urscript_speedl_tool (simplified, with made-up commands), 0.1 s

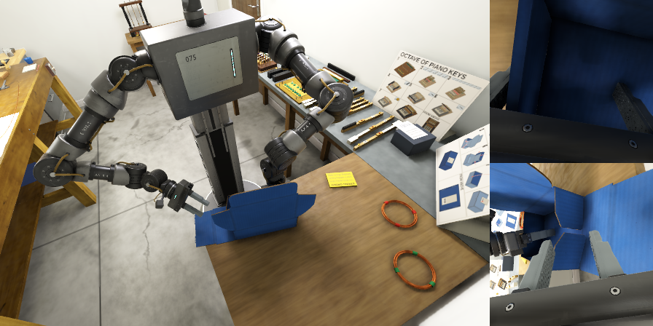R -231 723 461, 82 43 -37, -56 74 -37, 44. L 59 793 475, 9 95 -30, -98 3 -18, 109. Base. Camera 1632, -7 73 68, 99 10 0

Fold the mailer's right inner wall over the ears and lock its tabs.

right: speedl(in_tool([-0.089, 0.125, -0.120, -0.16, -0.01, 0.77]), a=5)
right: rq_move(154)
left: speedl(in_tool([0.000, 0.000, 0.000, 0.00, 0.00, 0.00]), a=5)
left: rq_move(0)
set_base([0.000, 0.000, 0.00])
